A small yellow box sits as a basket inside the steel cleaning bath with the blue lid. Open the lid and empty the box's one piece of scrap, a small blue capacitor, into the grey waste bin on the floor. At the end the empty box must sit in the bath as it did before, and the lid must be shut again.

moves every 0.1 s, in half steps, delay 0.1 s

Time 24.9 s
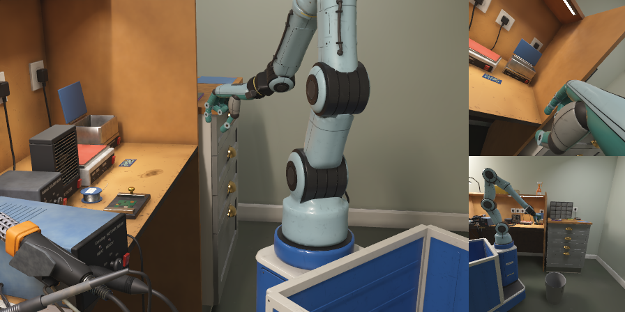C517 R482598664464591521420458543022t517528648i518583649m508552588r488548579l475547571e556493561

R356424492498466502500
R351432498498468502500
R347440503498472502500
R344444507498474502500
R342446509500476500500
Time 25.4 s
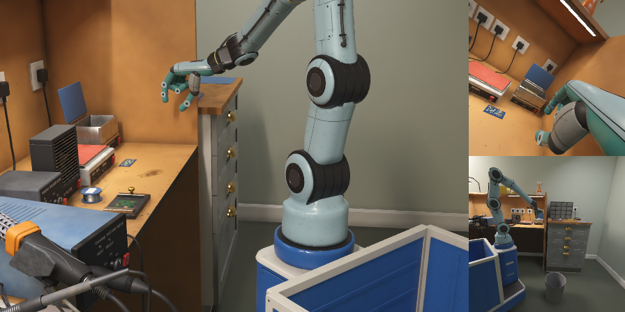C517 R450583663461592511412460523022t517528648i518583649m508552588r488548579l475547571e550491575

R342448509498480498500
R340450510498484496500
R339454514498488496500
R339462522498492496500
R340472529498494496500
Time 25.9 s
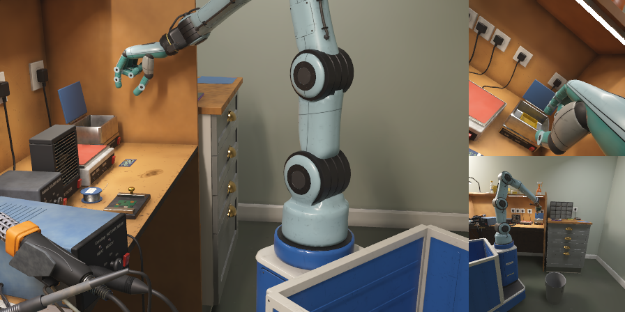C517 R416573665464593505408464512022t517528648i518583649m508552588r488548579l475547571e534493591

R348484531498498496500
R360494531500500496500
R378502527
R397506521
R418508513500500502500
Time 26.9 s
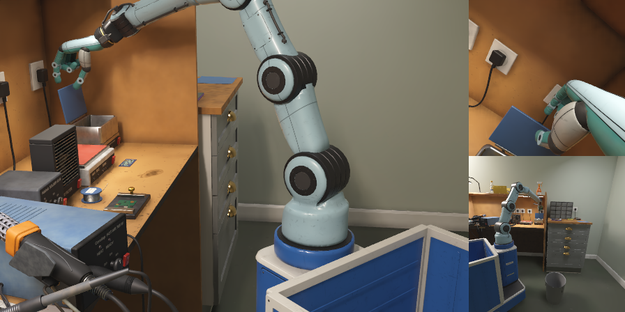C517 R375571672468595503406468511022t517528648i518583649m508552588r488548579l475547571e507503607

hold
R498508500500500496500
R498516500501500492500
R498524500499500490500
R500524500499500490500t500502500i500499500
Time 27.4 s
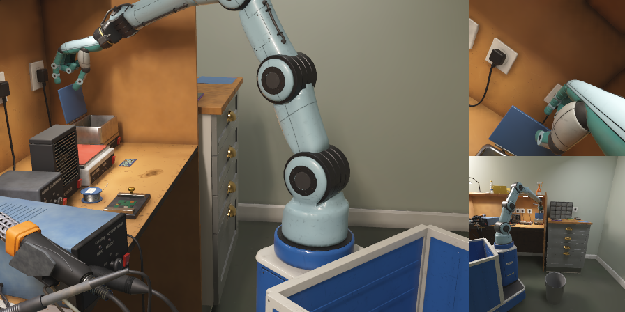C517 R375573672470595504405469510022t517528648i518583649m508552588r488548579l475547571e506503607

R504522500499500490500t500501500
R510516499t500503500i500497500m500500498r500500498l500500498
R516510500t500500501i500499500m499500500r499500500l500499500
R520502498500500502500t501500500
R527498497499500506500t500503500i500497500m500500499r500501499l500500499
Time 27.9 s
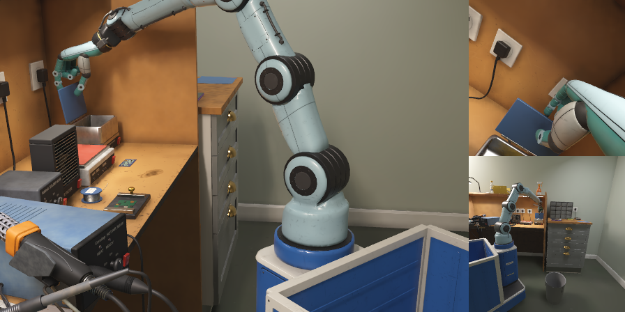C517 R377577672475597503404475511019t518530648i518582649m508552587r488548578l475547570e505504608

R535496496501500510500m500500497r500501497l501501497
R543502495501500510500m500500497r500500497
R549504493501500510500t500499500i499500500m500500502r500500502l500500502
R553510494501500508500t500498500i500501500l500500502
R553518494501500506500i500501500l500500502
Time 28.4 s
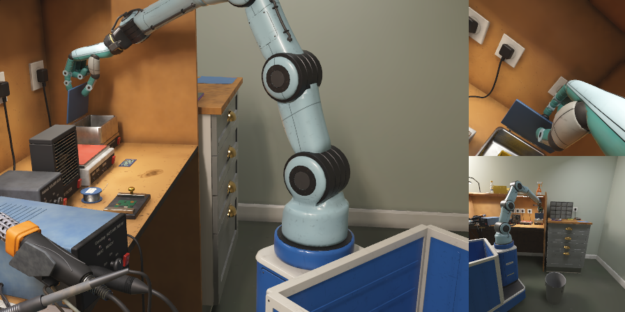C517 R385577671468595504406468510016t518532648i518580649m508551586r488548577l475547570e514500604

R551524494
R549534493500500502500
R547540495500500498500
R543544495498500496500t500501500i499498500
R535546496499500494500t500505500i500495500
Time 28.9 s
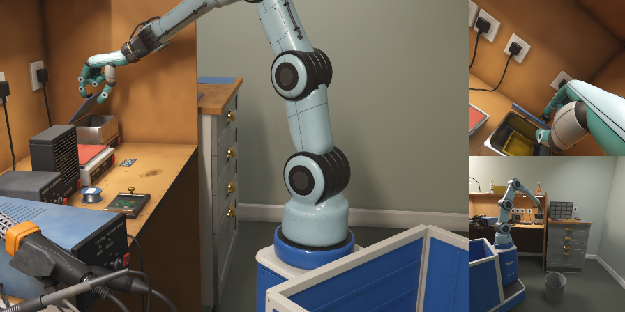C517 R395583670466594504407466510017t518531648i518581649m508551588r488548579l474547571e519498602

R528544497i500495500
R525542497t500501500i500499500
R525538497500500500500t500502499i500496499m500500499r500500499l500500499
R520530498m500500497r500500497l501500498
R514522498500500498500t501503500i501494499r500500496l501500497
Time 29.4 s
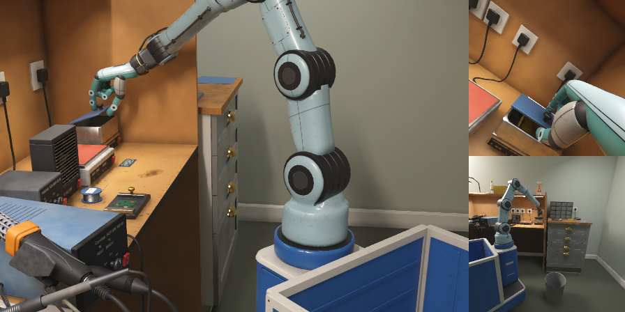C517 R402592669468595504406468511014t518533648i518579650m508552588r488548579l474547571e520499602

R508512499m500500497
R506510499500500500500t500503500m500500497r500501498l500501498
R504510498500500502500t500503499r500501498
R504508498500500504500
R504508498501500506500
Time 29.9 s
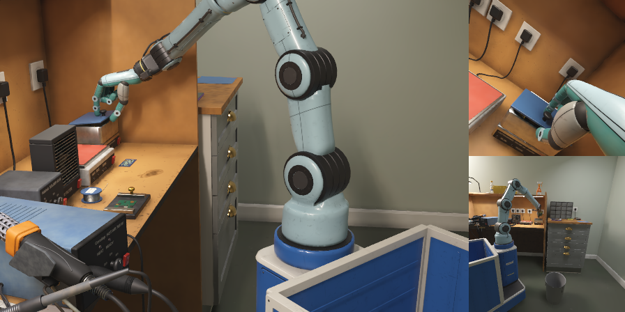C517 R404596669468595504406468511015t518533648i518580650m508552583r488549574l475548567e520499603

R504506498501500506500
hold
R502504500500500504500
R502502500
R502502500500500504500
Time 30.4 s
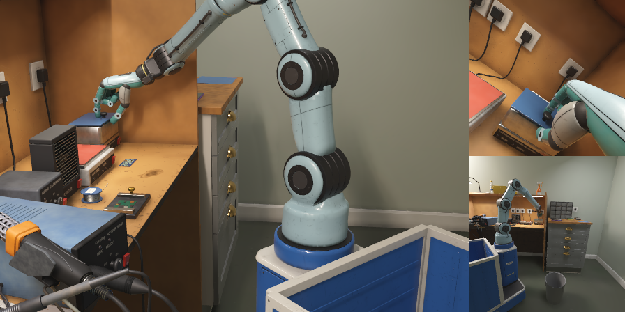C517 R404598669465593504407464511015t518533648i518580650m508552582r488549573l474548567e520500603

R502502498502500504500
R502502498502500504500
hold
R502502500500498504500
R502502500
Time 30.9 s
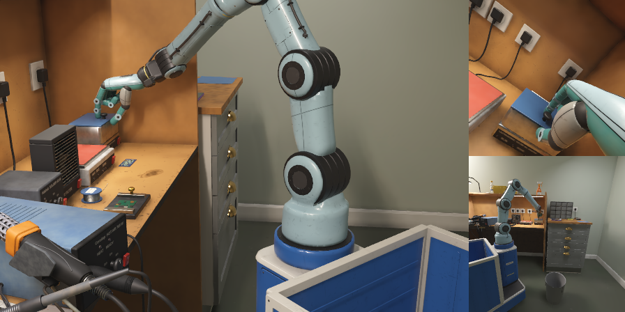C517 R404598669462592505408462511015t518533648i518580650m508552582r488549573l474548567e521500603

R502504500500500504500
hold
hold
hold
hold
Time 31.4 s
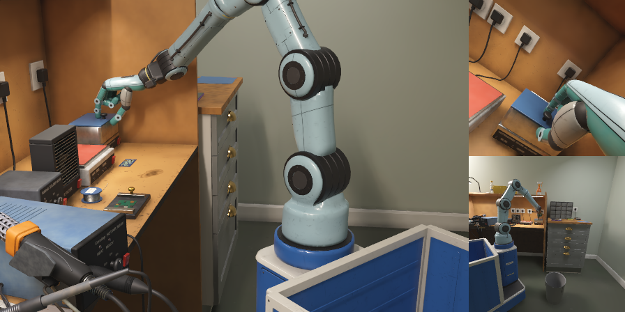C517 R404599669460591504409459510015t518533648i518580650m508552582r488549573l474548567e521500604

Rt500501500i500496499
Rt500499500i500499500
Ri500501500
Rt500499500
Rt500499500i500501500
Rt500498500
Rt500495500i500505500
Ri500504499m500500503r500500502l500500502
Ri500502499l500499503
Ri500499499r500500502
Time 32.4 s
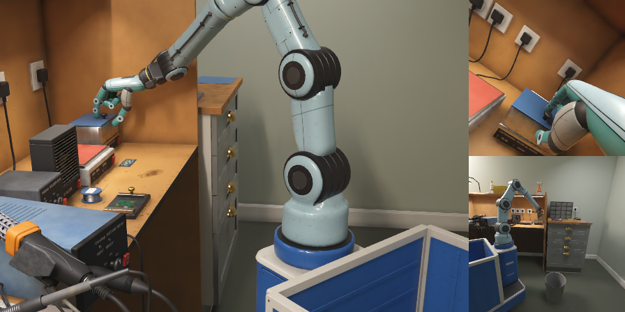C517 R404599669460592504409460510023t518528648i518586650m508551584r488549575l474548568e521500604

R500496500t500497500i500501500m500500503r500500502
R498492500r500500502l501500501
R496486500t500496500i500502500l501500501
R498478500t500496500i500503500r500499502
R504456498i500502500m500500501
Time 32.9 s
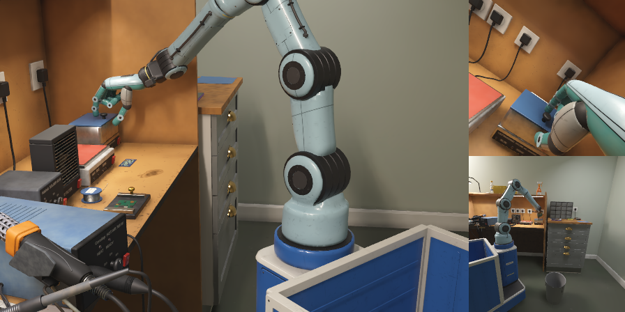C517 R404597669460592504409460510028t518524648i518588649m508551588r488549577l475547570e521500603

R516424498t500495500i500505500
R541406496t500498500i500502500
R571410492502500502500t500495500i500505500
R592428488t500493500i500506500
R598440487500500502500t501490500i500509500
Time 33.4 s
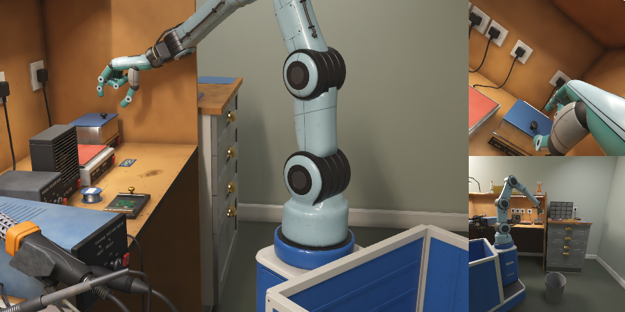C517 R412581668459591505410459510037t517518648i518594649m508551588r488548579l475547570e529495597

R588454490t501491500i500509500
R569464492t500494500
R547478495
R525490497500498500500
hold
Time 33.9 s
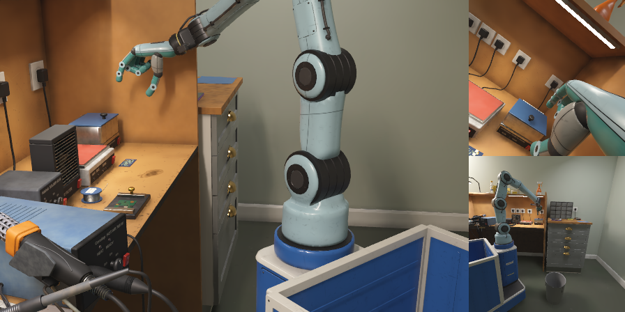C517 R428572666458591505410458510052t518508648i518604649m508551588r488548579l475547570e542492586

hold
hold
hold
hold
hold
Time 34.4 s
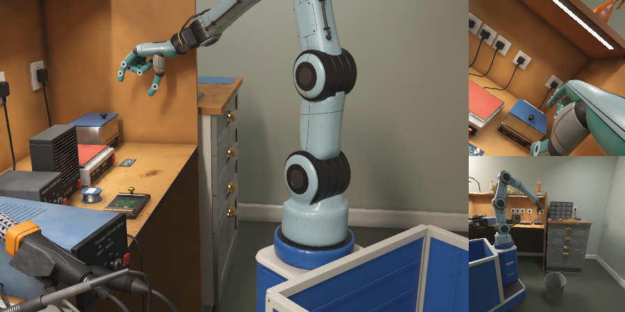C517 R428572666458591505410458510052t518508648i518604649m508551588r488548579l475547570e542492586

hold
hold
hold
hold
hold
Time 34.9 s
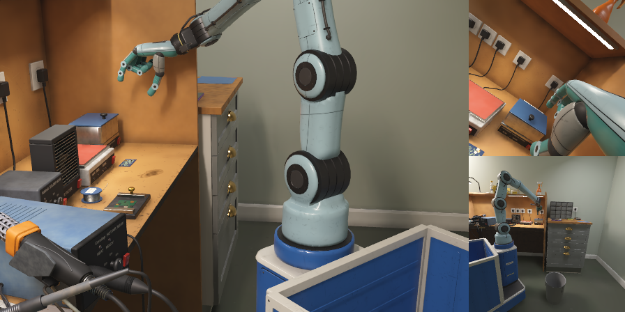C517 R428572666458591505410458510052t518508648i518604649m508551588r488548579l475547570e542492586

done
